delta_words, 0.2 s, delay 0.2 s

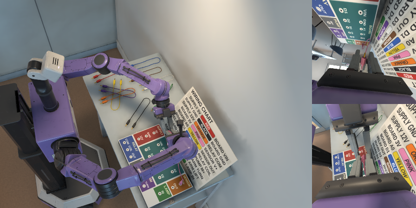R 148 1247 626, -22 71 67, 95 0 32, 15. L 138 1262 651, 23 71 -67, 95 0 32, 26. Base. Camera 1454, 5 84 53, 100 -6 0

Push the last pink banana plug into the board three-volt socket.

R right 2 up 5 near 5 ccw 1 tipright 1 close 14 L left 3 up 3 away 9 tipaway 0 close 7 B500500500
